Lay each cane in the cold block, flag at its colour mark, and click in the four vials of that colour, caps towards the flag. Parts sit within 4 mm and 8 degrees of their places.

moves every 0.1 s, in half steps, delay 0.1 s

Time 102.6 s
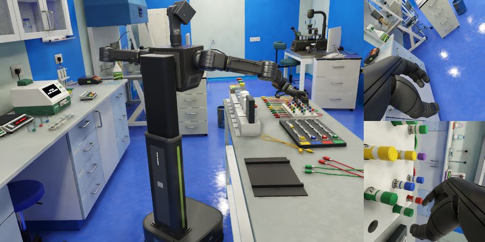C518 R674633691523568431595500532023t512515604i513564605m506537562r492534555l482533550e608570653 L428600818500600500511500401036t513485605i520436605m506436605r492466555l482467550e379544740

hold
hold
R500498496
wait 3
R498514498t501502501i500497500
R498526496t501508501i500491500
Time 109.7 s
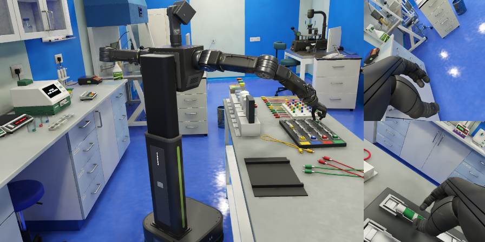C518 R677638650501597523600500497006t512526604i513552605m506536562r491533555l482533549e596558611 L428600817500600500511500401036t513485605i520436605m506436605r492466555l482467550e379544740

R498498514t500503500i500495500
R498500514t500503500i501495500
R498502512t500503501i501494500
R498502510t500503500i501495499
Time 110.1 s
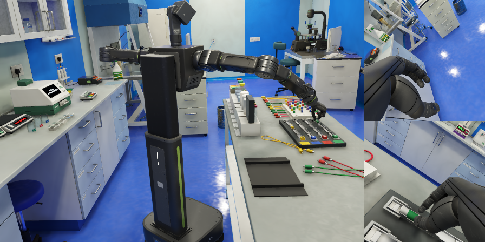C518 R677638652501597523600500497000t513529604i514547606m506536562r491533555l482533550e596558612 L428600818500600500511500401036t513485605i520436605m506436605r492466555l482467550e379544740

R498504508t500504500
R498506506t500506500
R498508502i500499500
R498514500t500502499i500499500
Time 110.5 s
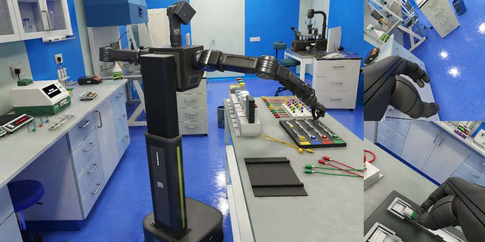C518 R677639653501597523600500497000t512533605i514543605m506536562r491533555l482533550e597559613 L428600818500600500511500401036t513485605i520436605m506436605r492466555l482467550e379544740

R498518500t501507497i501492498m500500499r500501499l500500499
R498524500t501511496i502488496m500500497r500500497l500500498
R498530500t501512496i502488495
R500530500m500500497r500500498l501500498
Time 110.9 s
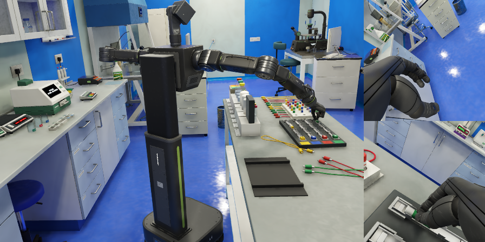C518 R677640653502597523600499497000t513534604i514543605m506536560r491534554l482533548e597559613 L427600818500600500511500401036t513485605i520436605m506436605r492466555l482467550e379544740

R500530500m500500497r500500498l501501498
hold
Rm500500497r500500498l500500498
hold
